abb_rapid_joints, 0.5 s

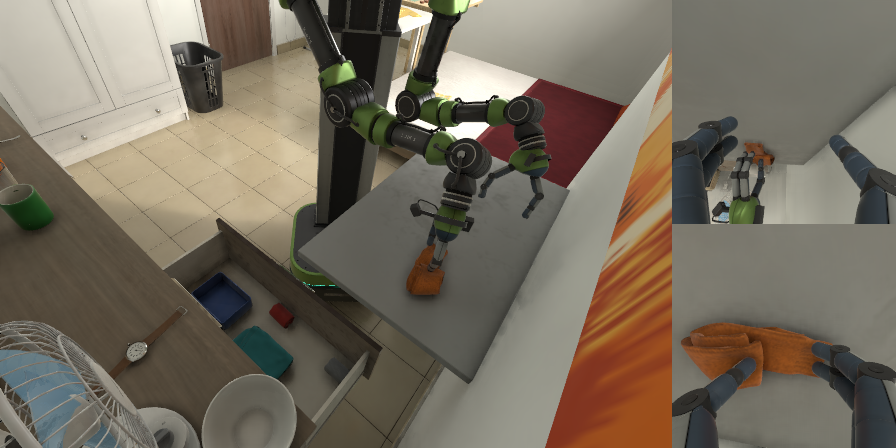R joints -42 37 63 -35 -80 -119, 594 164 886, 0 0 -100, -95 31 0, 60, tips 0 -39 145, 12 38 147, -12 38 146. L joints 41 -13 129 21 -67 -156, 442 378 921, 47 -36 -81, 63 78 2, 100, tips 0 59 145, 12 -58 146, -12 -58 147. Torso joints 619. Base. Camera 1072 -115 1487, -68 6 -73, 1 100 7
T_ROB_R: MoveAbsJ [-42.4,37.5,62.8,-34.8,-79.9,-119.3], vmax, fine, tool0;
T_ROB_R: g_MoveTo 59.9;
T_ROB_R: Set_thumb [0.0,-39.3,145.3];
T_ROB_R: Set_index [11.5,37.7,146.6];
T_ROB_R: Set_middle [-11.5,37.8,146.4];
T_ROB_L: MoveAbsJ [40.7,-12.8,128.5,20.9,-67.2,-155.9], vmax, fine, tool0;
T_ROB_L: g_MoveTo 99.7;
T_ROB_L: Set_thumb [0.0,58.8,145.3];
T_ROB_L: Set_index [11.5,-57.6,146.5];
T_ROB_L: Set_middle [-11.5,-58.3,146.8];
Set_torso [618.7];
Set_base [0.0,0.0,0.0];

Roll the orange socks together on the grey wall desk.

T_ROB_R: MoveAbsJ [-41.2,39.4,63.3,-32.1,-82.4,-122.0], vmax, fine, tool0;
T_ROB_R: g_MoveTo 83.5;
T_ROB_R: Set_thumb [0.0,-51.2,145.3];
T_ROB_R: Set_index [11.5,49.7,146.6];
T_ROB_R: Set_middle [-11.5,49.8,146.4];
T_ROB_L: g_MoveTo 100.2;
T_ROB_L: Set_thumb [0.0,59.3,145.1];
T_ROB_L: Set_index [11.5,-58.0,146.4];
T_ROB_L: Set_middle [-11.5,-58.4,146.1];
Set_base [-0.1,-0.2,0.0];
